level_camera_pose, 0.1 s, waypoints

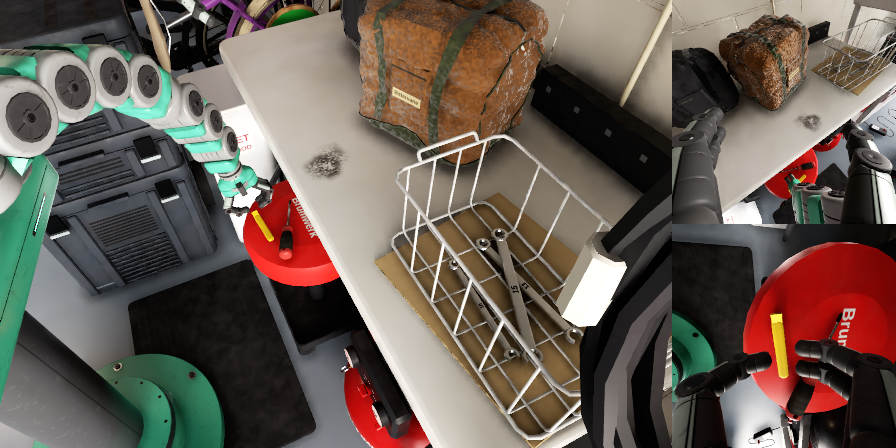R -256 855 792, 17 98 11, 87 -20 44, 22, tips 0 -21 130, 12 18 131, -12 19 131. L -209 315 789, 82 57 -8, -19 13 -97, 126, tips 0 75 145, 12 -74 147, -12 -74 147. Camera 1385, -4 76 65, 100 5 0
R436714448517598511587480544022t500500500i500500500m500500500 L448579447582557492481513403126t500500500i500500500m500500500

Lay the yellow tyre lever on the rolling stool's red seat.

R431695443517598510587481545045t500489500i500512500m500512500
